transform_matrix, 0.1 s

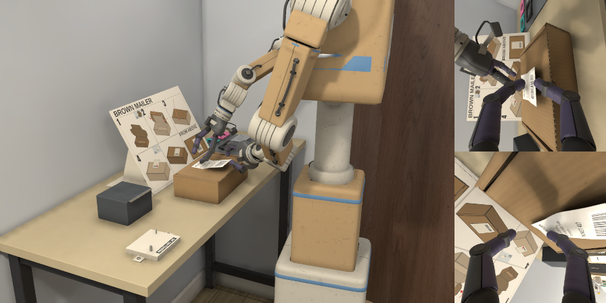R 457 -140 96, 46 28 -84, -68 72 -14, 53, tips 0 -33 146, 0 37 147. L 331 -103 109, 69 -61 -40, -46 5 -88, 14, tips 0 14 144, 0 -16 146. Base. Camera -135 1331 666, 30 -89 -33, -95 -31 0
right matrix: -0.567 -0.685 0.458 0.457 -0.640 0.716 0.278 -0.140 -0.519 -0.136 -0.844 0.096; gripper: 0.053; thumb: 0.000 -0.033 0.146; index: 0.000 0.037 0.147
left matrix: -0.558 -0.463 0.688 0.331 -0.792 0.052 -0.608 -0.103 0.245 -0.885 -0.396 0.109; gripper: 0.014; thumb: 0.000 0.014 0.144; index: 0.000 -0.016 0.146
base: 0.000 0.000 0.000

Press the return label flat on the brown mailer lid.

right matrix: -0.564 -0.679 0.471 0.455 -0.657 0.714 0.242 -0.142 -0.501 -0.173 -0.848 0.082; gripper: 0.064; index: 0.000 0.047 0.150
left matrix: -0.557 -0.466 0.687 0.331 -0.793 0.052 -0.608 -0.102 0.248 -0.883 -0.398 0.109; gripper: 0.015; thumb: 0.000 0.016 0.146
